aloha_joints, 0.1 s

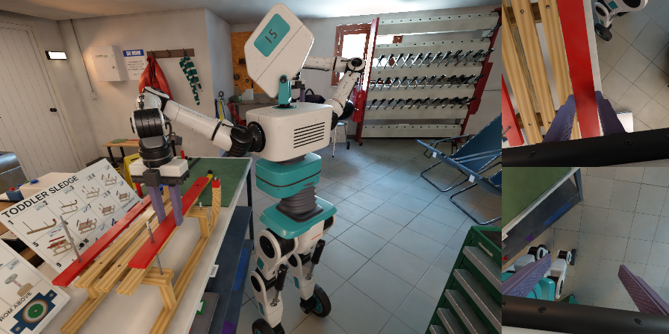R joints -2 131 33 110 -41 97 -143, 320 -300 366, 0 0 -100, 0 -100 0, 128. L joints 129 43 52 116 -119 -86 149, -76 548 240, 0 0 -100, -70 -71 0, 37. Torso joints 388. Base. Camera -618 654 602, 75 -52 -40, -58 -81 -4
[2.249, 0.742, 0.902, 2.020, -2.075, -1.506, 2.595, 0.29, -0.042, 2.287, 0.573, 1.926, -0.721, 1.692, -2.497, 1.00, 0.388, 0.000, 0.000, 0.000]

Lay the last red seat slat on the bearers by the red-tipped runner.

[2.233, 0.758, 0.993, 2.063, -2.021, -1.429, 2.580, 0.21, -0.042, 2.288, 0.574, 1.926, -0.720, 1.692, -2.497, 1.00, 0.388, 0.000, 0.000, 0.000]
